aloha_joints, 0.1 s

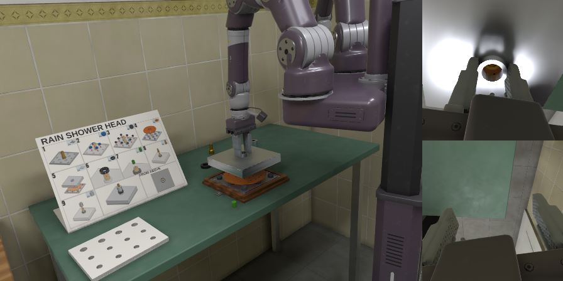R joints 56 14 20 105 0 40 -56, 264 -491 316, 1 0 -100, 0 -100 0, 94. L joints -24 27 49 97 0 8 10, 338 64 117, -1 0 -100, -25 -97 0, 35. Torso joints 854. Base. Camera -255 953 510, 60 -74 -31, -79 -61 -10
[-0.421, 0.470, 0.850, 1.687, -0.005, 0.142, 0.175, 0.38, 0.981, 0.247, 0.357, 1.825, 0.005, 0.706, -0.985, 1.00, 0.854, 0.000, 0.000, 0.000]

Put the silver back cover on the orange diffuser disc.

[-0.421, 0.478, 0.856, 1.682, -0.006, 0.128, 0.175, 0.27, 0.981, 0.245, 0.357, 1.827, 0.005, 0.705, -0.985, 1.00, 0.854, 0.000, 0.000, 0.000]
